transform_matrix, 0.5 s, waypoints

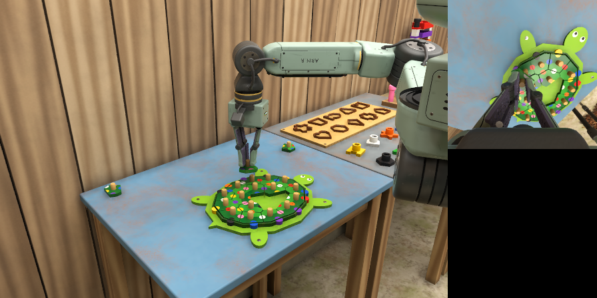R 663 -21 85, 0 0 -100, -88 -47 0, 11. Base. Camera 28 551 497, 72 -56 -41, -63 -78 -3
matrix: 0.473 -0.881 0.005 0.663 -0.881 -0.473 0.000 -0.021 0.003 -0.004 -1.000 0.085; gripper: 0.011
base: 0.000 0.000 0.000

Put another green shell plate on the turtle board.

matrix: -0.293 -0.956 0.004 0.577 -0.956 0.293 -0.001 -0.029 -0.001 -0.005 -1.000 0.079; gripper: 0.008
